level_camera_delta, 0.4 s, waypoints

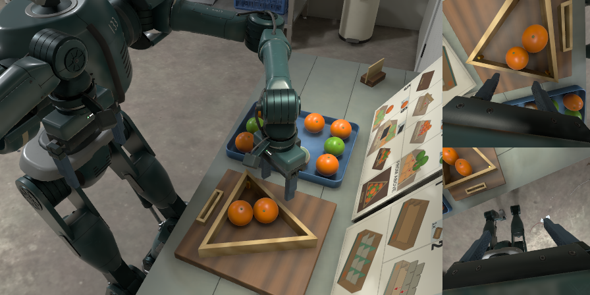R -243 503 512, 0 100 0, -51 0 -86, 110. L 90 671 587, 2 100 -1, -55 2 83, 68. Base. Camera 781, -3 69 72, 100 5 0

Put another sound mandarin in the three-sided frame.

R500500500 L619497616495505492501
